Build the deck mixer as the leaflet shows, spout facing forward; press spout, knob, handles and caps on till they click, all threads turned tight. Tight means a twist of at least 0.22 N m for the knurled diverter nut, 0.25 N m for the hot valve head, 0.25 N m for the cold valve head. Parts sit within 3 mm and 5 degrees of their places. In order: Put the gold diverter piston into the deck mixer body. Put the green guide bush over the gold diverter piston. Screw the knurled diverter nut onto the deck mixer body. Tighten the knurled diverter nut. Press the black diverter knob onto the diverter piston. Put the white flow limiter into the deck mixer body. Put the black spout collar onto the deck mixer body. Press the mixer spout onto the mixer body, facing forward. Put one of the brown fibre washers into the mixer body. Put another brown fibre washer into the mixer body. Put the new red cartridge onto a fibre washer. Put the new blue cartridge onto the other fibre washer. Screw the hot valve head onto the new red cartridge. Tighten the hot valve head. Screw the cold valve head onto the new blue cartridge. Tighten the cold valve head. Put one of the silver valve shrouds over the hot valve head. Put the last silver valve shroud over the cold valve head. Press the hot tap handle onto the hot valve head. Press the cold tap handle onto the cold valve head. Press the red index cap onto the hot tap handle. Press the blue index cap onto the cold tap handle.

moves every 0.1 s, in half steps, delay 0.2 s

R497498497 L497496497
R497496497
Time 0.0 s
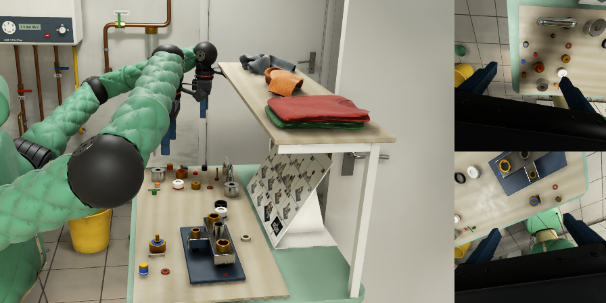C520 R465611557500600500496500400110e451577433 L484628698500600500496500400110e373618736

R499492498 L499498498
R499486498e508494509 Le504490499
R496480499e508486509 Le504486501
R496474499e508480509 Le502484501
R497472497e506478508 Le501484502
R497466497e507474506 Le501480502
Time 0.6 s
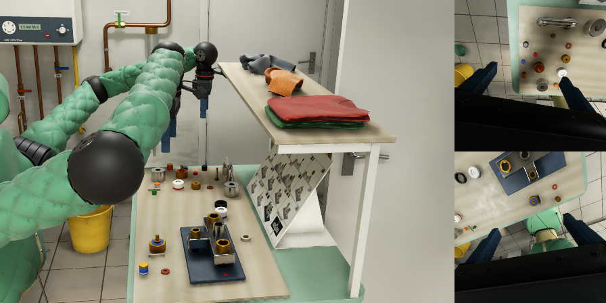C520 R465608557500600500496500400110e451575433 L485628698500600500496500400110e373616737

R497462497e508470509 Le499478502
R499460498e508466509 Le499476502
R499458498e508464509 Le499474502
R497454497e508462509 Le499472502
R496454499e508462509 Le499472502
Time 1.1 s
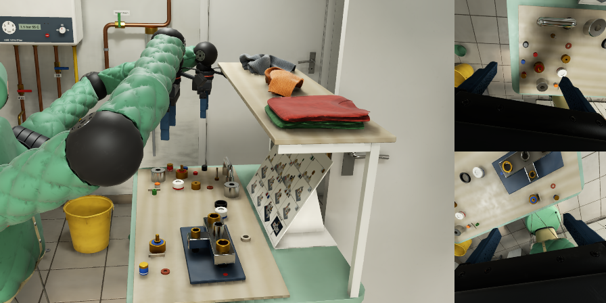C520 R465600557500600500496500400110e450566433 L485628698500600500496500400110e371613738

R496454499e508462509 Le499472502
R499452498e508460509 Le499468502
R497452497e508460509 Le499468502
R497456497e508462509 Le499466502
R497456497e508462509 Le500466500
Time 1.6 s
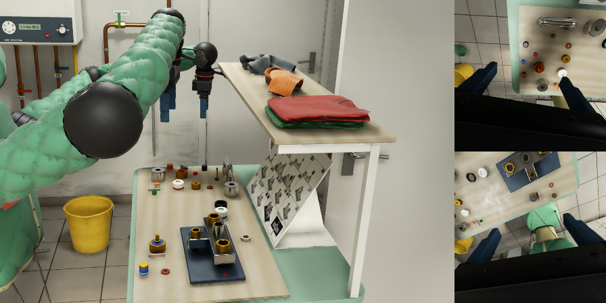C520 R465588557500600500496500400110e450554433 L485628698500600500496500400110e370607739

R499460498e508466509 Le502468501
R499466498e508472509 Le502472501
R499468498e507476510 Le502472499
R497472497e508480509 L496494499e504474499
R496476499e508486509 Le504478499
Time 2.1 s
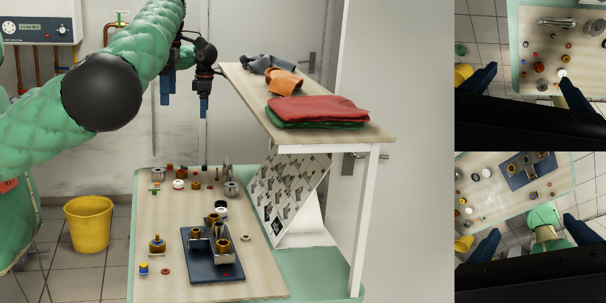C520 R465578557500600500496500400110e451544433 L484628698500600500496500400110e368601739

R496482499e507490510
R497488497
hold
hold
hold
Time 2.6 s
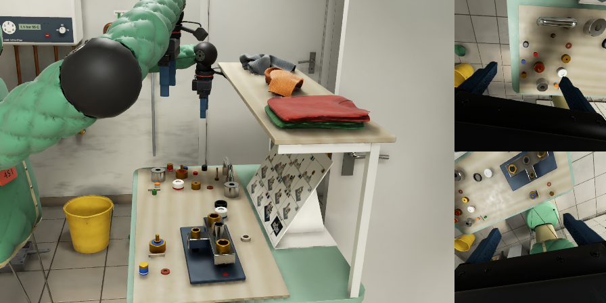C520 R465573557500600500496500400110e450539433 L484628698500600500496500400110e368599740

R496486470 L495520474500496500460
R495476440 L491548452500494500460
R494472427 L492562441500492500460e517500499
R495472432 L498562443501492498460
R496472436 L504574445501490498460
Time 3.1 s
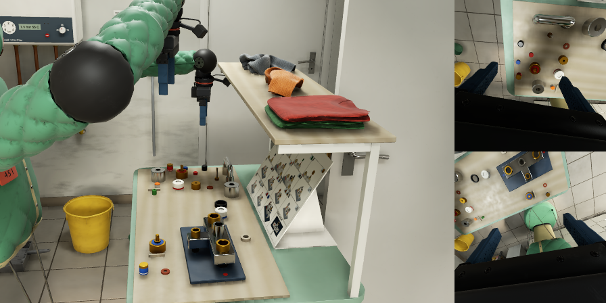C520 R465570549500600500496500400110e448540428 L484635692499600500499500400097e368599740

R494472427 L515590448500490500460
R495468417e467510442 L530596455500488500474
R494464407e462510439 L546600465500488500500
R495464411e454498445 L553586482499488498500
R494470427e450484456 L549566496499492498500
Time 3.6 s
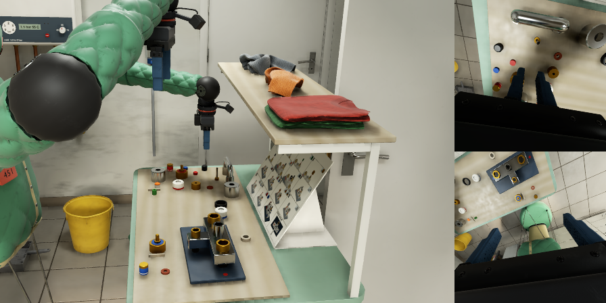C520 R464563530500600500496500400110e440542412 L488658679499600501508501400021e375596738

R493478454e466486475 L532536503501494498500e546490486
R494486477e488496490 L517514507e529500492
hold
hold
hold
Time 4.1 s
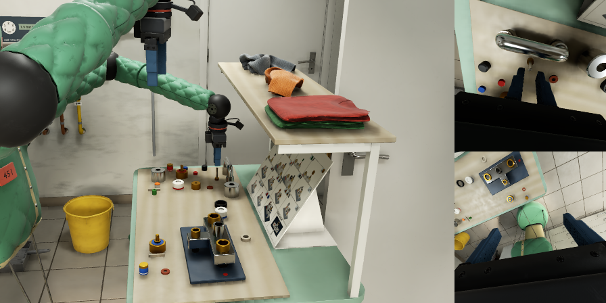C520 R464558517500600500496500400110e429540401 L498671679500600501514501401021e386591735

hold
hold
R495498496 L497494497
R493496496 L495492496
hold
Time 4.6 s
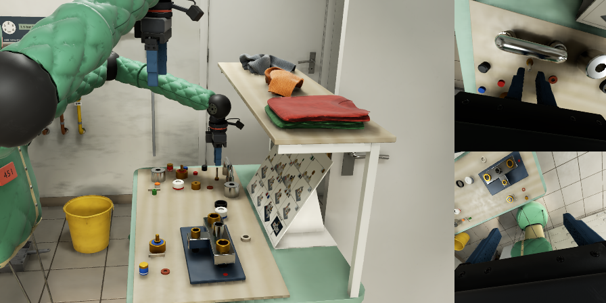C520 R464558516500600500496500400110e428540401 L498670679500600501514501401021e386591735

L496494499
hold
hold
L499510498498500501500
L498524499e520514495
R497496497 L500534500e515522498
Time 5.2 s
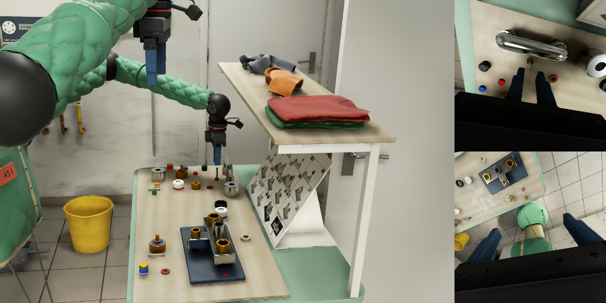C520 R463558516500600500496500400110e428540401 L497670679500600501514501401021e386592735

L498534499500502500500e518522497
R497498497 L499520498e513514498
L498506499e516506496
L498500499e511502497
hold
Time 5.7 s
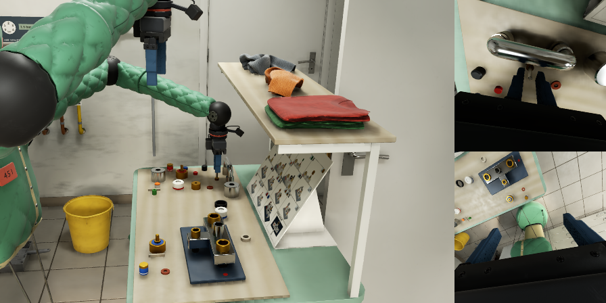C520 R463558516500600500496500400110e428540401 L498678679499600499513499401021e387596735

hold
L499494498500500500485
hold
hold
hold
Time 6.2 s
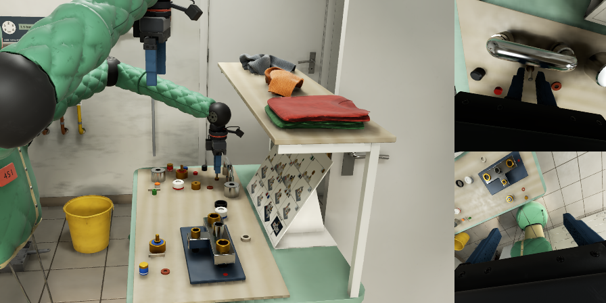C520 R463558516500600500496500400110e428540401 L498678679500600499513499401021e387597736

hold
L497496497500500500497
hold
hold
L498496499500500500506
hold
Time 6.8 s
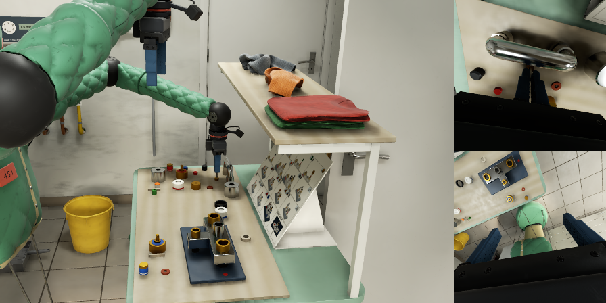C520 R463558516500600500496500400110e428540401 L498678679499600499513499401005e387597736

hold
L499498498
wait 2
L498482499
L498468493e509508498
L493468458e523504494
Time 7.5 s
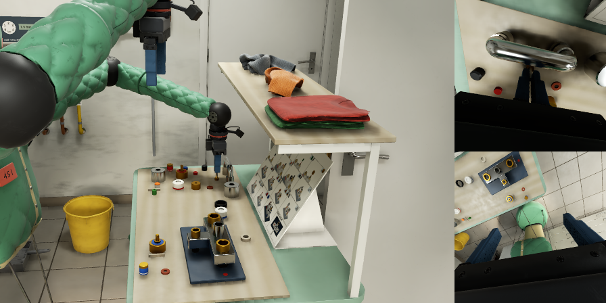C520 R463558516500600500496500400110e428540401 L498678679499600499513499401006e387597735

L488476419e541490487
L488474390e558474480
L488472378e568470474
L485470373e574466469
L484472377500500500500
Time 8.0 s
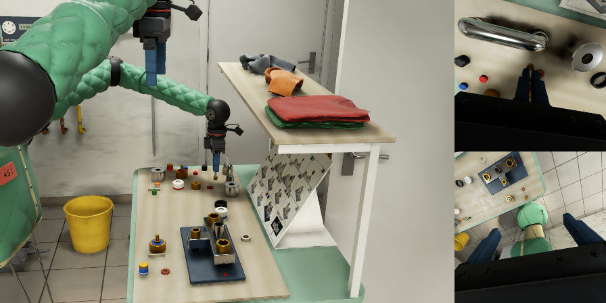C520 R463558516500600500496500400110e428540401 L496672665499600499513500401006e392596734

L485468375
L486470377
L485470373e587460451
L485472375e590460443
L485470375e592462435
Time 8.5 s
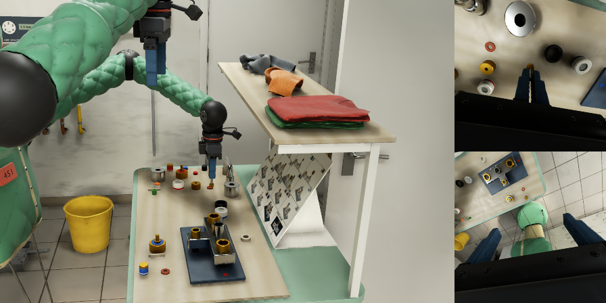C520 R463558516500600500496500400110e428540401 L493665632500600500513500401006e410588726

L486474377e591468431
L487474375e591466425
L485476373e594468415
L485478373e590472412
L485482375e586472406
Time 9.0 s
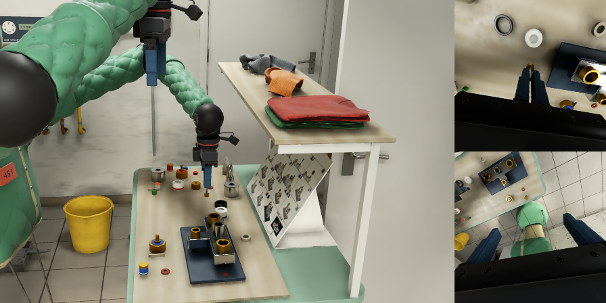C520 R463558516500600500496500400110e428540401 L490659600500600500513500401006e432577709

L484484370e586474398
L485488375e581480395
L487494382e574488397
L487500394e564496404
L488502419
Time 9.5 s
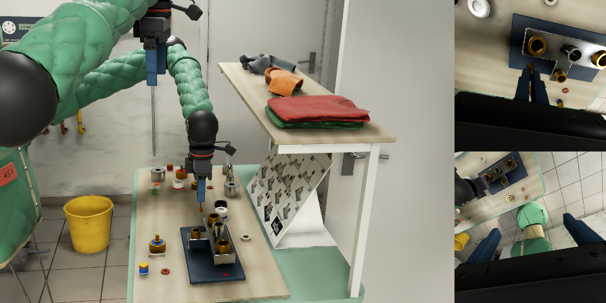C520 R463558516500600500496500400110e428539401 L486655567499600500513500401006e453569685

L492502450
L497500480499498498500
hold
hold
hold
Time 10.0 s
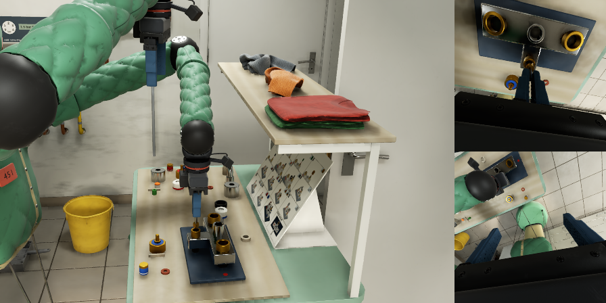C520 R463558515500600500496500400110e428540401 L484656548500600500514500401006e463567669

L498498501
hold
L498498501
hold
L499498504
hold
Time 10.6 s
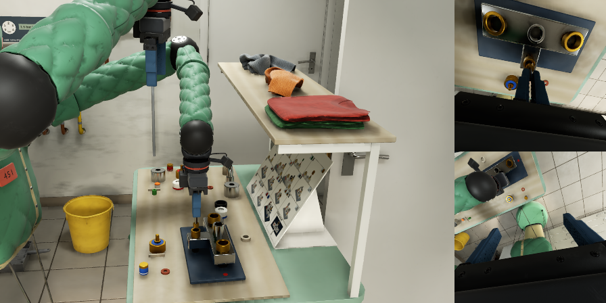C520 R463558516500600500496500400110e428540401 L484656549500600500514500401006e463567669

L498498501
hold
L496502499
L496508501
L496512501
L498512501
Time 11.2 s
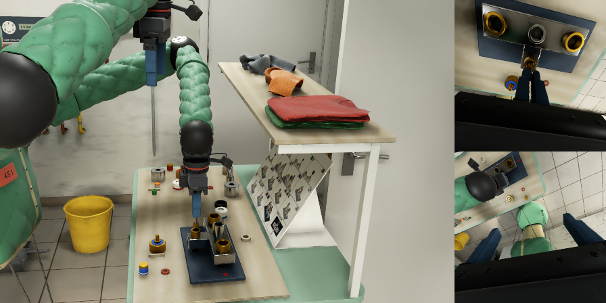C520 R463558516500600500496500400110e428540401 L484656549500600500514500401006e463567669

L498512501
L498512501
L498512501
L498512501
L498510501
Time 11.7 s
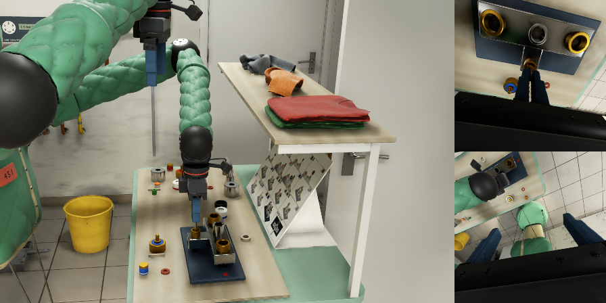C520 R463558516500600500496500400110e428540401 L483660549500600500514500401006e464570669

L498508499
hold
hold
L498498501499500502510
hold
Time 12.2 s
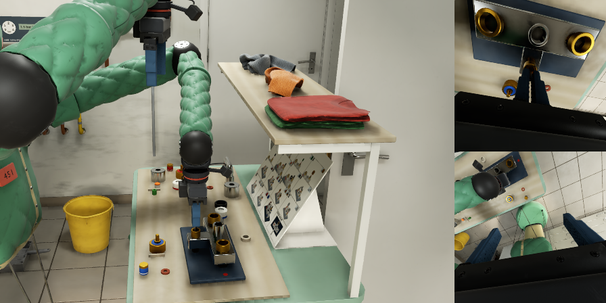C520 R463558516500600500496500400110e428540401 L484663549501600500514500401006e465571668

L498498501500500500500
hold
L498494501
L498478501e499492496
L496462507500498500514e493484504
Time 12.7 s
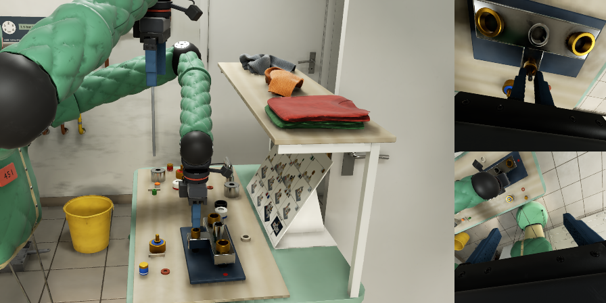C520 R463558516500600500496500400110e428540401 L483663549500600500514500401016e465571668

L482462539500490500500e475486536
L465474575500480500500e454494572
L453488603500470500500
L450504614500462500500
L450516614500458500500e426528601
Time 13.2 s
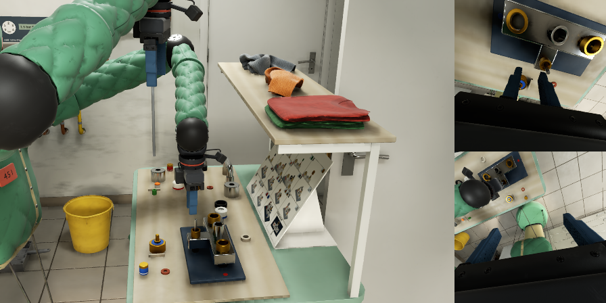C520 R463558515500600500496500400110e428540401 L479656559500600500524500403030e458567677

L450524614500458500500e419530599
L451530609500460500500e417536592
L453534609502458501500e411544591
L451536611502456501500e404552586
L451536609502458501500e396556584
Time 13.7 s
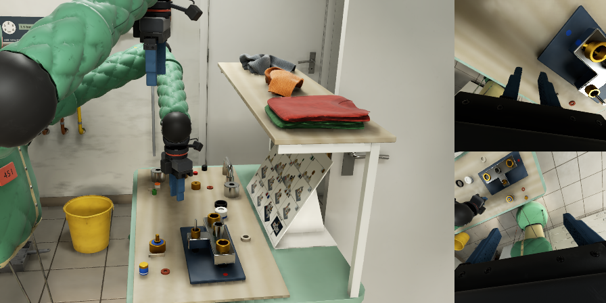C520 R463558516500600500496500400110e428540401 L467663589501600499558499418030e437573704

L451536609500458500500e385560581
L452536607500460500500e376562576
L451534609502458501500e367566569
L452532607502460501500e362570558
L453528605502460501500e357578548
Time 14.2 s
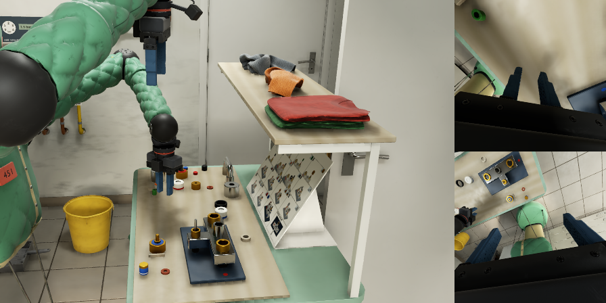C520 R463558516500600500496500400110e428540401 L455673619500600499584499446030e405589728

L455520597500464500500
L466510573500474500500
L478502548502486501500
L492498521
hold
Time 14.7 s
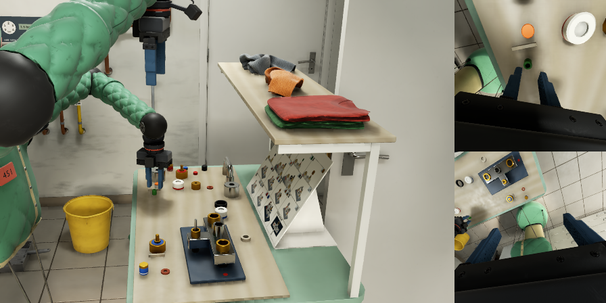C520 R463558516500600500496500400110e428540401 L444679643500600499596499474030e367608740

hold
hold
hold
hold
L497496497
